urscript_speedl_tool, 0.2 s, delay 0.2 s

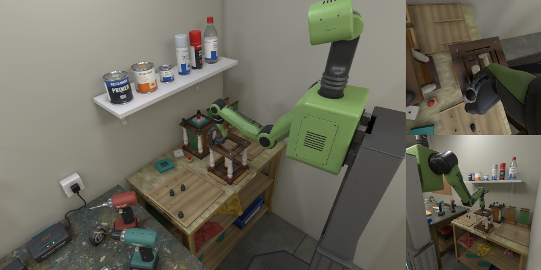R 11 829 1105, -61 79 6, 79 61 -5, 41, tips 15 19 124, 24 75 126, 6 75 125, -10 40 66. Base. Camera 1067, -3 58 81, 100 5 0

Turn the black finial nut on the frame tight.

speedl(in_tool([0.008, -0.003, -0.002, 0.11, -0.63, -1.32]), a=5)
rq_move(146)
set_thumb([0.000, 0.000, 0.000])
set_index([0.000, 0.000, 0.000])
set_middle([0.000, 0.000, 0.000])
set_ring([0.000, 0.000, 0.000])
set_base([0.000, 0.000, 0.00])
